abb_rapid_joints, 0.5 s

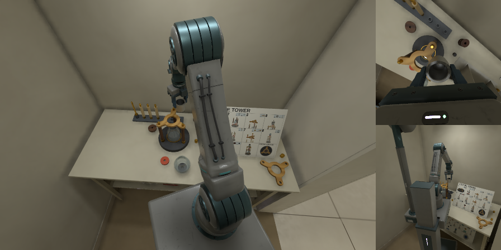R joints -1 33 -8 99 6 48 -25, 584 -38 279, 1 0 -100, 28 -96 0, 59. Torso joints 597. Base. Head -19 52. Camera -6 125 861, 58 -21 -79, -33 -94 0
MoveAbsJ [-1.4,32.8,-7.6,99.0,5.8,48.2,-25.2], vmax, fine, tool0;
g_MoveTo 58.6;
Set_torso [596.6];
Set_base [0.0,0.0,0.0];
Set_head [-19.4,51.8];

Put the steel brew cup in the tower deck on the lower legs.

MoveAbsJ [-7.7,31.9,-6.9,105.9,5.6,42.1,-18.2], vmax, fine, tool0;
g_MoveTo 48.7;
